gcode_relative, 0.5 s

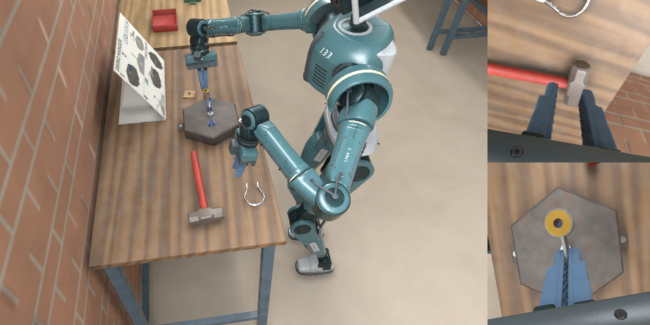R 505 -127 200, -4 34 -94, 99 17 1, 2. L 398 280 191, 24 4 -97, -14 99 1, 24. Base. Camera 422 1098 1138, -3 -67 -75, -100 5 0

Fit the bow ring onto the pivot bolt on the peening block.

T1 G91 G1 X0.0 Y0.0 Z0.0 A0.0 B0.0 C0.0 S0.0
M100 (base) -12.8 -32.4 -4.9
